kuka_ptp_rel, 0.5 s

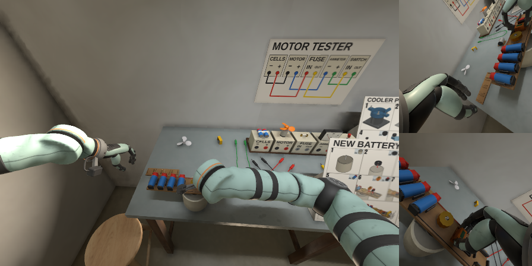R joints 66 25 -63 119 82 -138 141, 416 6 942, 1 1 -100, 100 -2 1, 21, tips 13 22 104, 18 56 105, 3 56 105. L joints 61 98 -61 129 86 -50 47, 436 288 991, 0 0 -100, -91 42 0, 21, tips 13 -23 104, 17 -56 106, 4 -56 105. Torso joints 258. Base. Camera 141 9 1395, 77 7 -64, 8 -100 -1

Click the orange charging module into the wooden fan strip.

R: PTP_REL {A1 -0.10, A2 -0.03, A3 0.03, A4 -0.20, A5 -0.30, A6 0.29, A7 -0.37}
R: GRIP(23.6)
R: SET_thumb({thumb_x -2.2, thumb_y -24.4, thumb_z 7.7})
R: SET_index({index_x 1.0, index_y 16.4, index_z 5.6})
R: SET_middle({middle_x -0.3, middle_y 8.8, middle_z 2.9})
L: PTP_REL {A1 -0.04, A2 -0.09, A3 -0.04, A4 -0.10, A5 -0.03, A6 0.03, A7 -0.06}
L: GRIP(21.8)
L: SET_thumb({thumb_x 0.1, thumb_y 1.1, thumb_z 0.0})
